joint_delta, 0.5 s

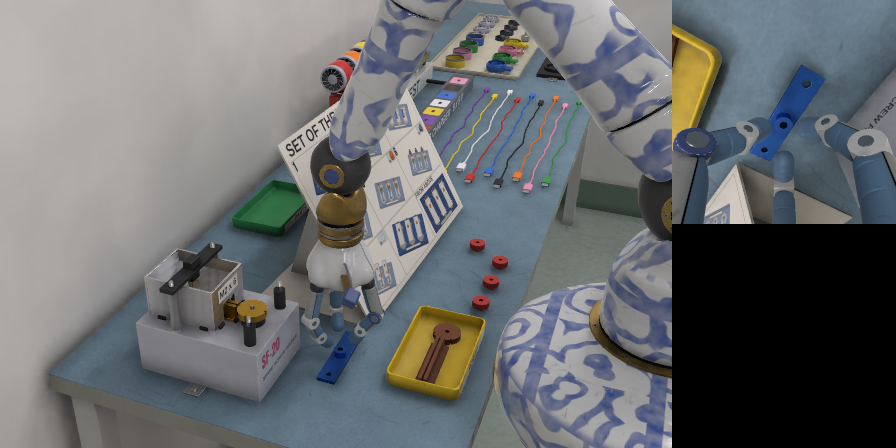R joints 9 40 6 119 -10 22 4, 456 -29 47, 0 0 -100, 100 1 0, 25, tips 0 -21 147, 18 10 147, -18 10 146. Torso joints 588. Base. Camera 122 797 714, 33 -81 -49, -92 -38 0

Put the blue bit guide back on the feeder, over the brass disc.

R498518496496496484499500t500500500i500500500m500500500
